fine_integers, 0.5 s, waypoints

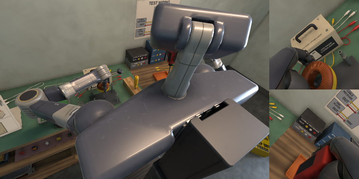R 396 -374 321, 0 0 -100, 100 0 0, 36, tips 16 13 124, 21 64 126, 4 64 127, -13 54 121, -28 56 109. L 493 76 148, 0 0 -100, -100 5 0, 72, tips 15 -1 125, 24 -88 125, 6 -88 125, -10 -43 56, -22 -42 51. Base. Camera -118 230 789, 57 -38 -73, -48 -87 8
39633,-37402,32055,-22177,-22211,53,3582,1584,1308,12423,2137,6413,12646,356,6368,12650,-1285,5448,12123,-2766,5636,10928,49261,7561,14838,-21597,22755,-1,7165,1503,-111,12464,2354,-8793,12541,588,-8759,12530,-999,-4313,5582,-2199,-4210,5090,0,0,0

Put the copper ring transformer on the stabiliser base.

39596,-37393,32167,-22177,-22211,63,2083,1816,4906,11526,1970,4114,11756,440,5084,12143,-1279,5427,12114,-2764,5632,10929,49301,7629,7602,-21643,22822,5,5716,1567,-3904,12066,2267,-6969,12444,632,-6948,12216,-1028,-4251,5607,-2147,-4168,5121,-1,5,3
